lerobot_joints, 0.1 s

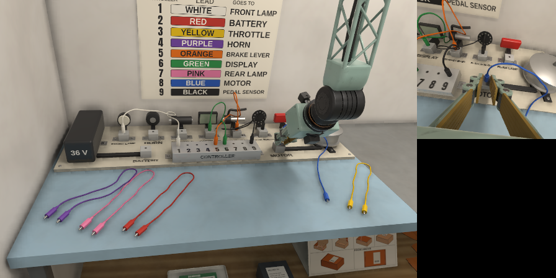R joints -36 54 129 34 -48 2, 735 341 921, 71 1 -70, 1 -100 0, 21. Torso joints 252. Base. Camera -120 771 1414, 86 -17 -49, -16 -99 6
{"j1.pos": -36.1, "j2.pos": 53.6, "j3.pos": 128.9, "j4.pos": 34.1, "j5.pos": -47.7, "j6.pos": 1.9, "grip.pos": 12, "t1.pos": 252.1, "forward.pos": 0.0, "left.pos": 0.0, "turn_left.pos": 0.0}

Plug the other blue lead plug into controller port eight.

{"j1.pos": -36.5, "j2.pos": 52.1, "j3.pos": 130.2, "j4.pos": 34.3, "j5.pos": -46.8, "j6.pos": 2.2, "grip.pos": 12, "t1.pos": 252.1, "forward.pos": -0.1, "left.pos": 0.0, "turn_left.pos": 0.0}
